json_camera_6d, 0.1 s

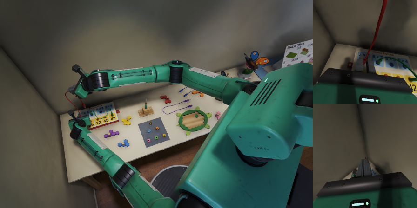R -415 -70 898, -84 14 52, 19 -83 53, 0. L -467 72 1136, -32 -34 88, 94 -27 23, 10. Base. Camera 1108, 6 -53 -85
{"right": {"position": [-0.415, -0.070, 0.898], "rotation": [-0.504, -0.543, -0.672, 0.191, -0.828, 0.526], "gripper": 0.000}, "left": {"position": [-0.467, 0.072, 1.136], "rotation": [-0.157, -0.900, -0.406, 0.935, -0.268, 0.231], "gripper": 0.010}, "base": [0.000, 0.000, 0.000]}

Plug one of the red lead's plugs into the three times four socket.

{"right": {"position": [-0.415, -0.070, 0.897], "rotation": [-0.504, -0.543, -0.672, 0.191, -0.829, 0.526], "gripper": 0.000}, "left": {"position": [-0.467, 0.072, 1.136], "rotation": [-0.157, -0.900, -0.405, 0.935, -0.268, 0.231], "gripper": 0.000}, "base": [0.000, 0.000, 0.000]}
